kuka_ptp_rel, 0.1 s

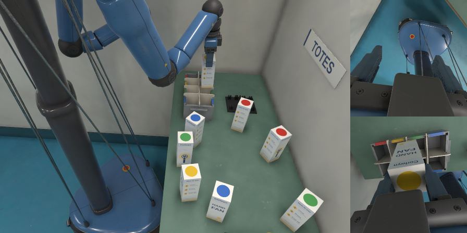R joints -26 20 100 0 -113 55, 513 -9 270, 11 5 -99, -48 -87 -9, 55. L joints 0 -21 132 0 -111 0, 295 215 199, 0 0 -100, 0 -100 0, 94. Torso joints 831. Base. Camera -41 -747 806, 34 63 -70, 89 -45 3

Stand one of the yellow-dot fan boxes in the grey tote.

R: PTP_REL {A1 -0.43, A2 2.55, A3 -4.45, A4 0.29, A5 0.11, A6 0.88}
R: GRIP(49.0)
L: PTP_REL {A1 -0.08, A2 -0.06, A3 0.07, A4 -0.02, A5 0.01, A6 0.07}
